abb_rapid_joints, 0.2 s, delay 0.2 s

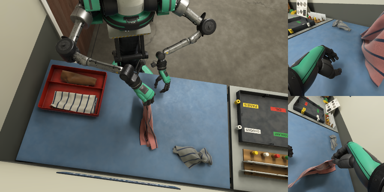R joints 88 32 -79 92 73 -55 19, 561 13 1100, 10 10 -99, 71 69 14, 0, tips 15 45 124, 22 52 126, 4 49 125, -13 47 122, -27 49 109. L joints 59 58 -96 128 2 -73 141, 431 129 893, 36 -41 -83, -78 -63 -3, 32, tips 15 -24 124, 21 -70 125, 4 -70 125, -13 -70 122, -28 -72 109. Torso joints 327. Base. Camera 896 -146 2083, -34 13 -93, 19 98 7
T_ROB_R: MoveAbsJ [88.1,32.4,-79.3,92.5,73.0,-55.0,18.7], vmax, fine, tool0;
T_ROB_R: g_MoveTo 0.0;
T_ROB_R: Set_thumb [14.6,44.6,124.0];
T_ROB_R: Set_index [22.4,51.8,126.1];
T_ROB_R: Set_middle [4.2,48.8,124.9];
T_ROB_R: Set_ring [-13.0,47.4,122.0];
T_ROB_R: Set_little [-27.3,49.1,109.3];
T_ROB_L: MoveAbsJ [59.1,57.6,-96.2,127.8,1.8,-72.7,141.3], vmax, fine, tool0;
T_ROB_L: g_MoveTo 31.5;
T_ROB_L: Set_thumb [14.6,-23.6,124.4];
T_ROB_L: Set_index [20.9,-69.9,125.4];
T_ROB_L: Set_middle [3.5,-70.3,125.2];
T_ROB_L: Set_ring [-12.8,-70.4,122.0];
T_ROB_L: Set_little [-27.6,-72.4,109.4];
Set_torso [326.7];
Set_base [0.0,0.0,0.0];

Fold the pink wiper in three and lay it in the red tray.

T_ROB_R: MoveAbsJ [88.7,31.9,-78.8,91.8,73.5,-55.7,18.4], vmax, fine, tool0;
T_ROB_R: Set_thumb [17.2,64.1,115.6];
T_ROB_R: Set_index [20.0,38.6,120.7];
T_ROB_R: Set_middle [4.6,44.3,122.6];
T_ROB_R: Set_little [-27.2,49.0,109.3];
T_ROB_L: MoveAbsJ [59.2,56.7,-96.9,128.5,1.2,-75.5,146.2], vmax, fine, tool0;
T_ROB_L: g_MoveTo 31.8;
T_ROB_L: Set_thumb [14.8,-23.3,124.4];
T_ROB_L: Set_index [20.9,-69.1,125.4];
T_ROB_L: Set_middle [3.6,-70.4,125.2];
T_ROB_L: Set_ring [-12.8,-70.5,122.0];
T_ROB_L: Set_little [-27.6,-72.6,109.4];
Set_torso [325.6];
Set_base [-0.1,0.0,0.0];
